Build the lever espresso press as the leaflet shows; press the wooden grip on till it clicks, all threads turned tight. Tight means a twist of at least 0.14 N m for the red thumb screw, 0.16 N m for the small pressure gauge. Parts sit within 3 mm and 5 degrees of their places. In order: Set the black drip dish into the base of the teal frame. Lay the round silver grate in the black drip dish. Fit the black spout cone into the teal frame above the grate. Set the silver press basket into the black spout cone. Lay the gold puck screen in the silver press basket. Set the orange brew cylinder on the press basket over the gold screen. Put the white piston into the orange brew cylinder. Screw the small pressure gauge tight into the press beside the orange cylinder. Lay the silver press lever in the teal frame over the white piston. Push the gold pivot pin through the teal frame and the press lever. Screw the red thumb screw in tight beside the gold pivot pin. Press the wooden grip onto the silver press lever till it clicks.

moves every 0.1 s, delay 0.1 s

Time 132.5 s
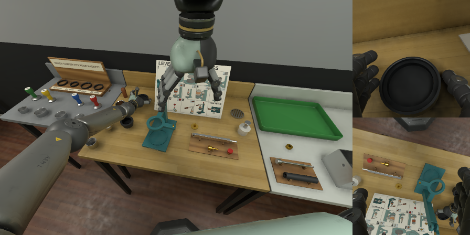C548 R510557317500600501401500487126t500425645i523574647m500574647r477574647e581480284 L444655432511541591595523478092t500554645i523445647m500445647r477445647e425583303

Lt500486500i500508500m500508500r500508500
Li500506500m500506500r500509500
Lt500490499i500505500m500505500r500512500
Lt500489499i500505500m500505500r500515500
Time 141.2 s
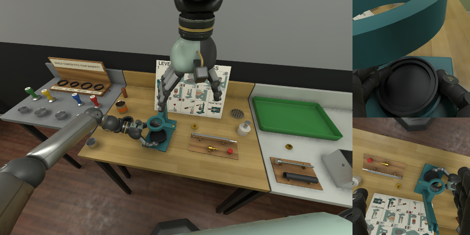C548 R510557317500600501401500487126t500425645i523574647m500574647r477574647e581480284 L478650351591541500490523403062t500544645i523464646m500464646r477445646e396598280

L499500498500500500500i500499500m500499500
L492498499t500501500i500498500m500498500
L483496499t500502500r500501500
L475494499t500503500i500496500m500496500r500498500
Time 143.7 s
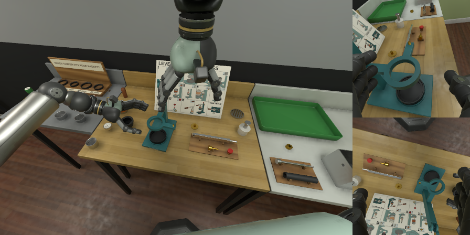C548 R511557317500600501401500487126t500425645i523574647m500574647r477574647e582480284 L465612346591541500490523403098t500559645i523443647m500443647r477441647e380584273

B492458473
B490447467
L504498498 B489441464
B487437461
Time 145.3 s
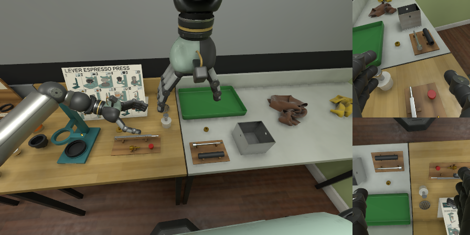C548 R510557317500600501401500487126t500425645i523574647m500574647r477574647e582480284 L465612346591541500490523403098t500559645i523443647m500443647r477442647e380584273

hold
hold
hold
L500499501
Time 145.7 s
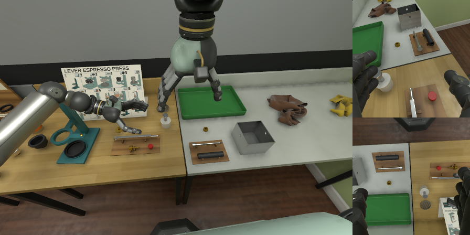C548 R510557317500600501401500487126t500425645i523574647m500574647r477574647e580480284 L464612346591541500490523403098t500559645i523443647m500443647r477442647e378584273

L505499509500497501500
L511499518501492502500
L519500530502485504500
L525503541502479505500
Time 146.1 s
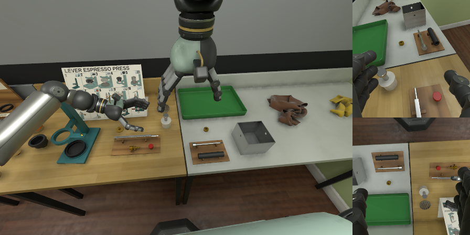C548 R510557317500600501401500487126t500425645i523574647m500574647r477574647e581480284 L466612351591542505495524403098t500559645i523443647m500443647r477442647e380585274

L530509545503474505500
L532515545504471505500
L530521545505468503500
L526524545505468501500
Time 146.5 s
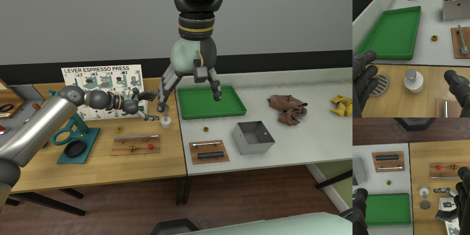C548 R510557317500600501401500487126t500425645i523574647m500574647r477574647e581480284 L478616370580548537527528408098t500559645i523443647m500443647r477442647e387592277

L520527545504469499500e533528506
L512527546503471498500
L502525543502475497500
L495523539501478497500
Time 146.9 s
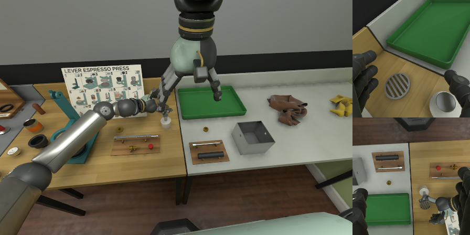C548 R510557317500600501401500487126t500425645i523574647m500574647r477574647e581480284 L485627391556545570563531429098t500559645i523443647m500443647r477442647e400604279

L490521535502481497500
L488519530502484496500
L490517521501489496500
L494514512499494497500
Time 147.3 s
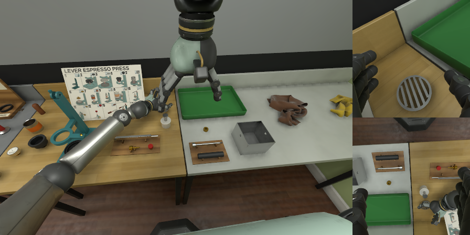C548 R510557317500600501401500487126t500425645i523574647m500574647r477574647e581480284 L481636407537541583582528450098t500559645i523443647m500443647r477442647e412610282

L496508504
hold
hold
hold
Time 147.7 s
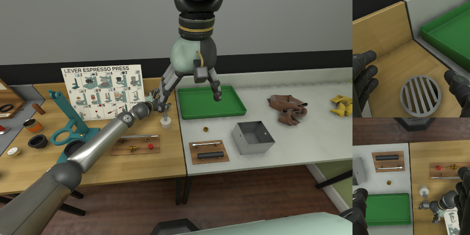C548 R510557317500600501401500487126t500425645i523574647m500574647r477574647e581480284 L479640410534541585585525454098t500559645i523443647m500443647r477442647e416610283

L503504499
L505511498e505501501
L505518497501500500500e506502501
L504521498t500499500i500502500m500502500r500502500
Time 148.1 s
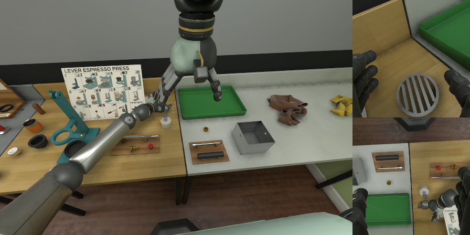C548 R510557317500600501401500487126t500425645i523574647m500574647r477574647e581480284 L481644410534541585585525454098t500559645i523443647m500443647r477442647e416611283

L503521498t500496500i500505500m500505500r500505500
L501519499r500505500
L499514499t500496500i500504500m500504500r500505500
L500509499t500497500i500504500m500504500r500505500
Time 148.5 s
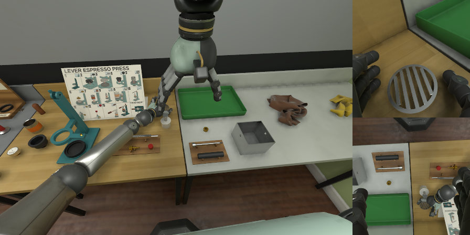C548 R510558317500600501401500487126t500425645i523574647m500574647r477574647e581480284 L481653410534540585585526454092t500556645i523447647m500447647r477446647e420613282

L501504499i500504500m500504500r500505500
L500503498t500497500
L499505499t500497500i500502500m500502500
L499507499t500501500
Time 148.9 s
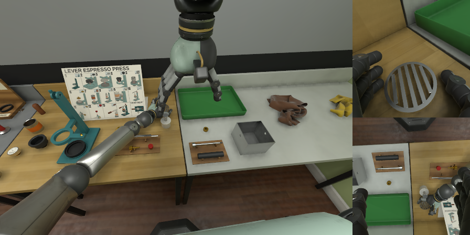C548 R510558317500600501401500487126t500425645i523574647m500574647r477574647e581480284 L482654410534540585585525454085t500553645i523450647m500450647r477451646e421613282

L499509499t500496500i500503500m500503500r500503500
L498510499t500491500i500506500m500506500r500507500
L498510499t500485500i500509500m500509500r500509500
Lt500484500i500508500m500508500r500509500
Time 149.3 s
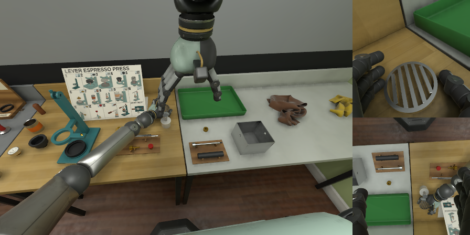C548 R510558317500600501401500487126t500425645i523574647m500574647r477574647e580481285 L482655411535539585585524454078t500550645i523454647m500454647r477454646e421614283

Lt500483499i500509499m500509499r500510499
Li500508499m500508499r500513499
Lt500484498i500508499m500508499r500516499
Lt500483498i500506500m500506500r500519499
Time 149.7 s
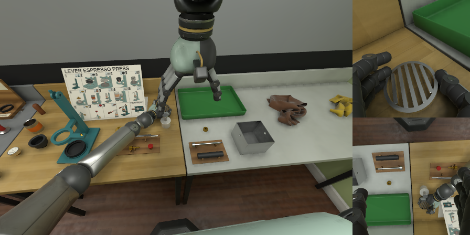C548 R510558318500600501401500487126t500425645i523574647m500574647r477574647e580481285 L483655411535539585585524454062t500544645i523465646m500464646r477454646e421614283

Li500505500m500505500
Lt500483498i500504500m500504500r500521498
L495507499t500483498r500522498
L495501499
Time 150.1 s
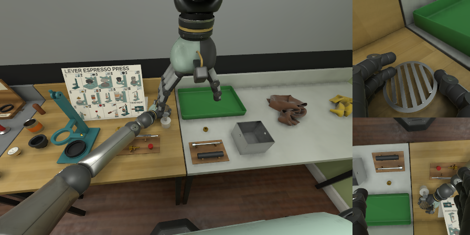C548 R510558317500600501401500487126t500425645i523574647m500574647r477574647e580481285 L482655411535539585585524454055t500543644i523470646m500470646r477454647e422614283

L496494499
L497485499
L499477499t500483498i500502500m500502500r500523498
L500476498500500500500t500484497i500506499m500506499r500513499e492493504
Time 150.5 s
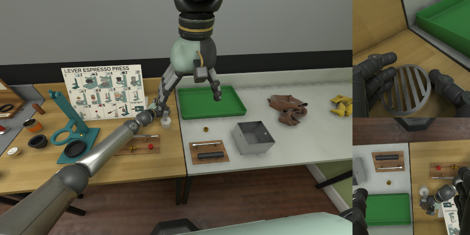C548 R510558317500600501401500487126t500425645i523574647m500574647r477574647e581480284 L481652410533540585585525454043t500532643i523471646m500471646r477470645e420613282

L501476498t500487498i500509499m500509499r500508500
L500477499t500504502i500499501m500499501r500497502
L500485499t500504503i500499502m500499502r500499502
L500494499t500502503i500502501m500502501r500502501
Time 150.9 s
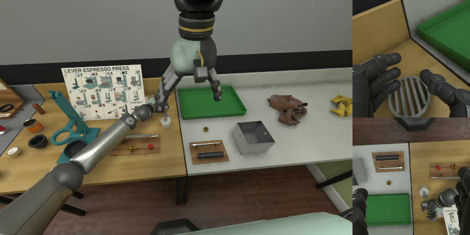C548 R510557317500600501401500487126t500425645i523574647m500574647r477574647e581480284 L482642410534540585585525454030t500523643i523476646m500476646r477476646e417611283

Lt500498501
Lt500496501i500505500m500505500r500505500
Lt500496500i500505500m500505500r500505500
Lt500495500i500505500m500505500r500505500
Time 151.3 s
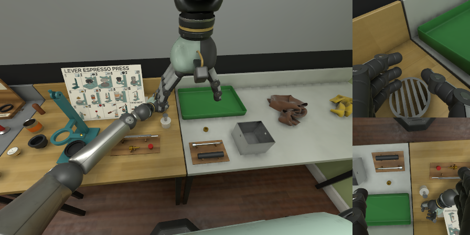C548 R510557317500600501401500487126t500425645i523574647m500574647r477574647e581480284 L482642410534540585585525454027t500523645i523479646m500479646r477480647e416611283

Lt500495500i500505500m500505500r500505500
Lt500495500i500505500m500505500r500505500
Lt500495500i500505500m500505500r500505500
Lt500495500i500505500m500505500r500505500
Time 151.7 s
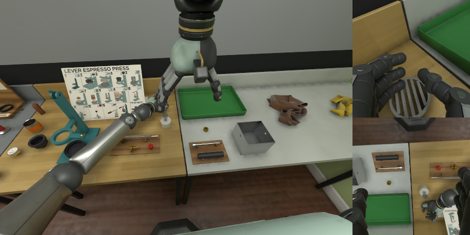C548 R510557317500600501401500487126t500425645i523574647m500574647r477574647e581480284 L482642410534540585585525454016t500518645i523485647m500485647r477486647e416611283

Lt500495500i500505500m500505500r500505500
Lt500495500i500505500m500505500r500505500
Lt500495500i500505500m500505500r500505500
Lt500495500i500505500m500505500r500505500
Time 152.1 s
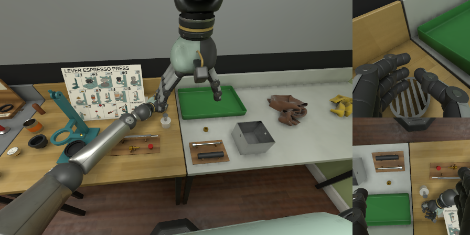C548 R510557317500600501401500487126t500425645i523574647m500574647r477574647e581480284 L482642410534540585585525454005t500513645i523490647m500490647r477491647e416611283

R499503503501503501500t500503500i500497500m500497500r500497500 L498496494500501500500t500495500i500505500m500505500r500504500
R496509512502507503500t500507500i500493500m500493500r500493500 L495491485500504500500t500495500
R491517525504514507500t500510500i500490500m500490500r500490500 L491485477499507501500t500495498i500503499m500503499r500503499
R487525536506522511500t500511500i500490500m500490500r500490500 L488480471499510501500t500488494i500506497m500507497r500507497
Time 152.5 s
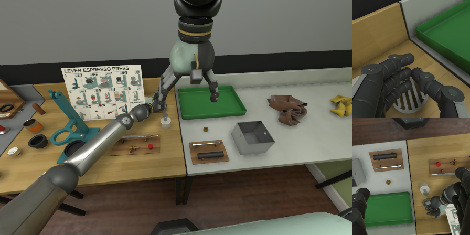C548 R509560321497600503400497495121t500429645i523568647m500568647r477568647e581482286 L480639406537541584583525451000t500508645i523495647m500493647r477495647e413611281

R486531543507528514500t500509499i500491499m500491499r500491499e513528529 L483475466499512500500t500494497i500503499m500505498r500503499
R485534546506530517500t500507500i500496500m500496500r500496500e515531528 L479471462499513500500t500498499i500501500m500504499r500501500
R485535545505530519500t500502500i500501500m500501500r500501500e515535528 L475467461499514501500i500498501r500498501
R485538546503531520500t500506502i500495501m500495501r500495501e514539528 L472464459499515501500e457474483
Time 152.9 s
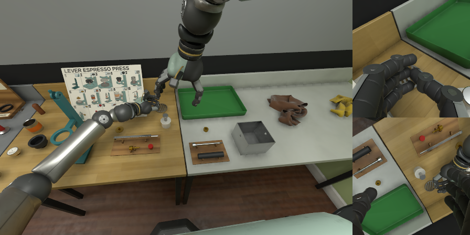C548 R502574340479597516409475533102t500440645i523559647m500559647r477559647e586493297 L473629391550542576574525437000t500507644i523498645m500493648r477499646e398608273

R485538547502530521500t500496500i500499500m500499500r500499500e511541527 L470464459499515500500m500504498e458472481
R484539548501528522500t500500499i500498500m500498500r500498500e510544526 L468465459499515499500
R484539547499526523500t500505500i500498500m500498500r500498500e508547525 L467466459499515499500
R485540546498525523500t500519501i500491501m500491501r500491501e505547522 L466468458500515500500m500503499
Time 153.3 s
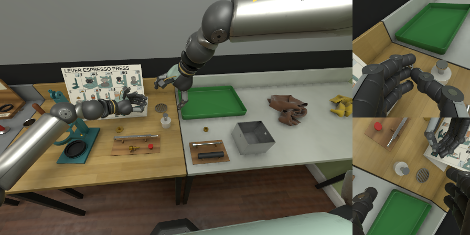C548 R495590361460587529442452565100t500439646i523557647m500557647r477557647e591510309 L460614373565543563559525423000t500507644i523497646m500493647r477498646e380597264

R486541547497524523500t500501499i500500499m500500499r500500499 L465470457500515499500
R486539546496522523500 L466476456500516499500
R486540546495521524500i500505499m500505499r500505499 L468482458500515499500
R486542545495520524500t500495499e493556513 L471488462501513498500
